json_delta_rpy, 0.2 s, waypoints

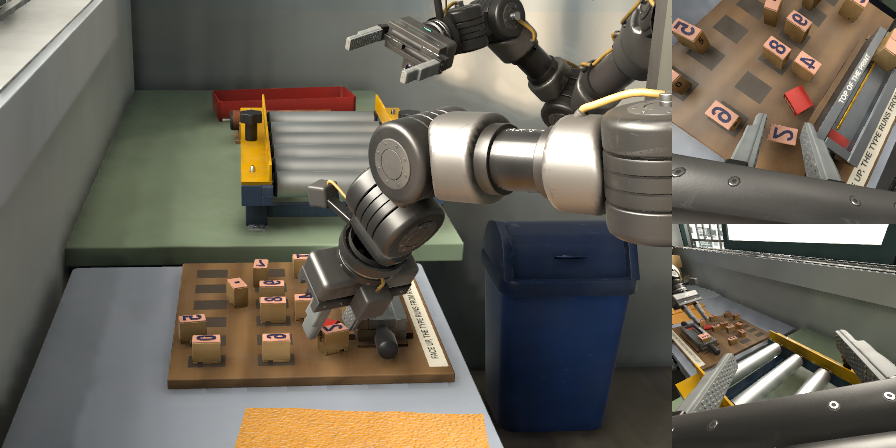R 515 -301 219, 67 73 -13, 73 -62 30, 110. L 558 274 31, 30 -50 -82, -86 -52 0, 39. Base. Camera 515 1311 512, 4 -94 -33, -100 -5 2

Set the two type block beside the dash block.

{"right": {"position": {"x": -0.2, "y": 0.0, "z": 0.0}}, "left": {"position": {"x": 0.0, "y": 0.0, "z": -2.0}, "grip": 0.23}}
